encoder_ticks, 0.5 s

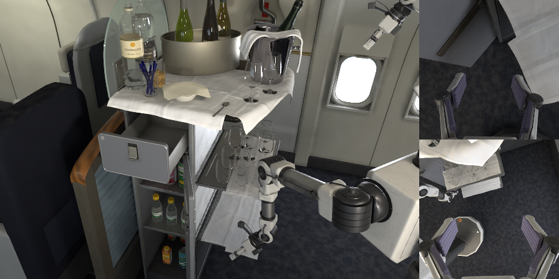R joints 170 10 71 12 -78 144, 551 -262 1354, 37 35 -86, 55 -83 -10, 96. L joints 77 -2 88 35 42 165, 498 310 499, 42 36 -83, 33 -92 -23, 71. Torso joints 596. Camera -370 947 1804, 73 -41 -55, -47 -88 2
3984,2163,2857,2184,1164,3686,96,2927,2021,3044,2449,2527,3926,71,596

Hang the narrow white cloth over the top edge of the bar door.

3984,2164,2857,2185,1164,3686,96,2909,1867,2992,2538,2636,3967,71,596
